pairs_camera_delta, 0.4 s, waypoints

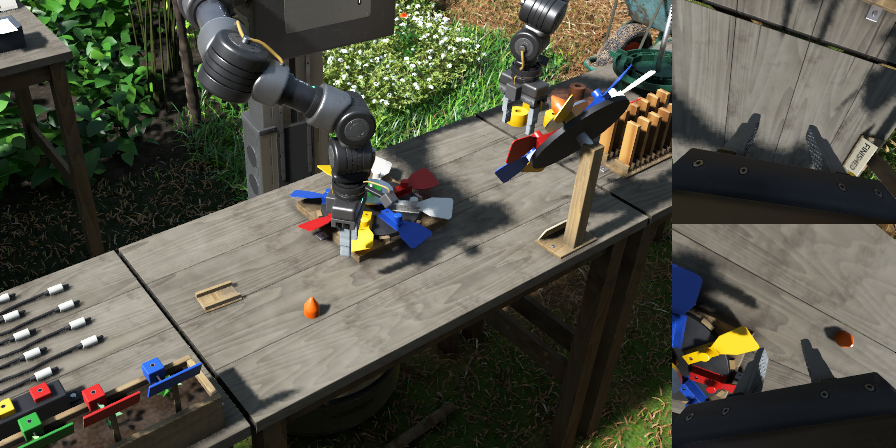R 27 37 1665, 0 81 59, -25 57 -78, 47. L 439 -243 1974, 0 81 59, 61 47 -64, 64. Base. Camera 1119, 0 -81 -59

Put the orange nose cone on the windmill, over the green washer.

R: position x=-74 y=+86 z=-65 rotation rx=-0.1 ry=+0.0 rz=+0.0 | L: position x=+0 y=+0 z=+0 | base forward=+0 left=+0 turn_left=+0.0
